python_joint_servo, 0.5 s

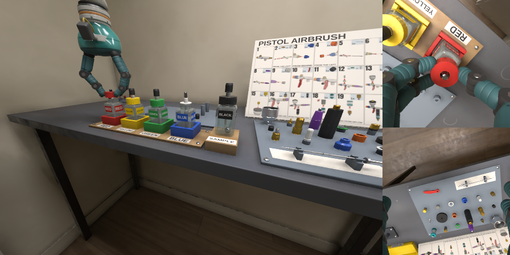R joints 147 71 -74 120 129 -98 -5, 352 -119 260, 0 0 -100, 0 100 0, 126, tips 0 -75 146, 12 74 147, -12 74 147. L joints 134 126 -101 126 -78 90 163, 343 441 96, -1 0 -100, -72 69 0, 23, tips 0 20 145, 12 -19 146, -12 -20 146. Torso joints 361. Base. Head 34 20. Camera 169 53 123, 77 53 -35, 56 -83 0
right.servo_j([2.561, 1.233, -1.294, 2.094, 2.247, -1.705, -0.080])
right.gripper.move(0.126)
right.move_thumb(0.000, -0.075, 0.146)
right.move_index(0.012, 0.074, 0.147)
right.move_middle(-0.012, 0.074, 0.147)
left.servo_j([2.332, 2.194, -1.764, 2.204, -1.358, 1.569, 2.851])
left.gripper.move(0.023)
left.move_thumb(0.000, 0.020, 0.145)
left.move_index(0.012, -0.019, 0.146)
left.move_middle(-0.012, -0.020, 0.146)
torso.move(0.361)
base.move(0.000, 0.000, 0.000)
head.move(0.599, 0.353)

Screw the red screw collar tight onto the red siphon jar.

right.servo_j([2.561, 1.231, -1.295, 2.092, 2.246, -1.705, -0.080])
left.servo_j([2.315, 2.190, -1.780, 2.203, -1.371, 1.541, 2.848])
left.gripper.move(0.008)
left.move_thumb(0.000, -0.001, 0.136)
left.move_index(0.012, -0.003, 0.140)
left.move_middle(-0.012, -0.005, 0.141)
